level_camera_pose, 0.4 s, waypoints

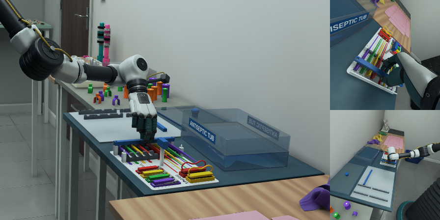R -30 498 1615, -4 100 0, 40 2 -92, 14, tips 14 32 125, 24 60 126, 6 61 125, -10 43 57, -22 42 51. Base. Camera 542, 2 24 97, 100 -6 0
R493624654496600500540502408014t500500500i500500500m500500500r500500500l500500500 B500500500

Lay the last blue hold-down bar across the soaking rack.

R493620657495600500546502411018t500498500i500503500m500502500r500499503l500499503 B500499501
